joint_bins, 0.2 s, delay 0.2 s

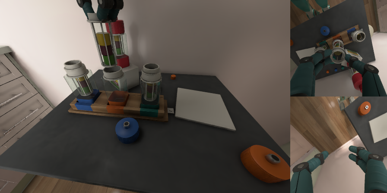R joints 79 92 -62 108 103 -89 -34, 415 -373 230, 2 3 -100, 35 94 4, 51, tips 0 -35 145, 12 34 147, -12 34 146. L joints 91 70 -60 120 104 -97 -32, 379 191 251, 0 0 -100, 22 97 0, 31, tips 0 24 146, 12 -24 147, -12 -25 147. Torso joints 480. Base. Head 20 40. Camera 188 29 243, 72 26 -64, 34 -94 0

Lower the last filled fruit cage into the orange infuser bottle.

128 128 128 128 128 128 128 104 128 128 128 128 128 128 128 128 128 127 126 127 129 126 130 130 32 128 128 128 128 128 128 128 128 128 128 128 128 128 128 128
